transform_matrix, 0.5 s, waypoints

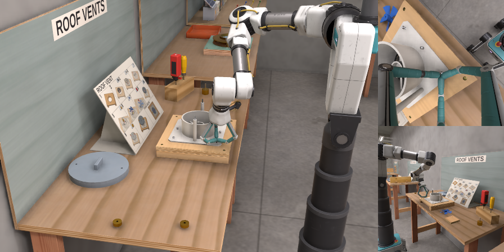R 425 -153 47, 12 -36 -92, -27 88 -38, 2, tips 0 -9 166, 5 4 167, -5 3 167. Base. Camera 201 1341 850, 20 -88 -43, -98 -22 0
matrix: -0.955 -0.273 0.117 0.425 -0.297 0.883 -0.364 -0.153 -0.003 -0.382 -0.924 0.047; gripper: 0.002; thumb: 0.000 -0.009 0.166; index: 0.005 0.004 0.167; middle: -0.005 0.003 0.167
base: 0.000 0.000 0.000

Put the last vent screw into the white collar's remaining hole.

matrix: -0.955 -0.276 0.110 0.421 -0.298 0.885 -0.357 -0.146 0.001 -0.374 -0.928 0.045; gripper: 0.003; thumb: 0.000 -0.011 0.166; index: 0.006 0.005 0.167; middle: -0.006 0.004 0.167
